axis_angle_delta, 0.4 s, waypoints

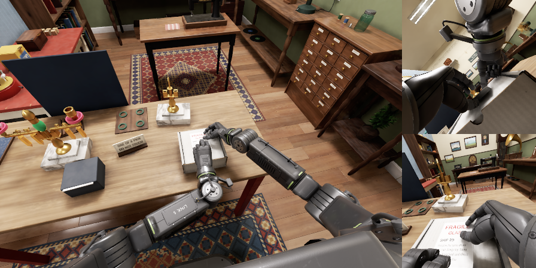R 590 -135 88, 23 73 -64, 96 -29 1, 6, tips 13 26 104, 13 52 105, 6 37 62, -8 34 55, -19 33 51. L 517 -108 101, 79 0 -61, -61 9 -79, 19, tips 13 -21 104, 20 -52 105, 5 -52 105, -9 -34 54, -18 -33 47. Base. Head -12 51. Camera 125 -17 684, 62 -13 -78, -21 -98 0

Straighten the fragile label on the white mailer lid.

right position: 0.1 -0.1 -0.4; rotation: -0.07 0.98 0.16 0.2; gripper: 1.0; thumb: -0.2 0.0 0.0; index: -0.2 0.7 0.1; middle: 0.0 0.0 0.0; little: 0.1 0.0 0.0
left position: -3.4 0.1 0.2; rotation: 0.32 0.95 -0.03 0.1; gripper: 1.8; thumb: -0.1 -0.1 0.0; index: 0.0 0.0 0.0; middle: 0.0 0.0 0.0; ring: 0.0 0.0 0.1; little: 0.0 0.0 0.2
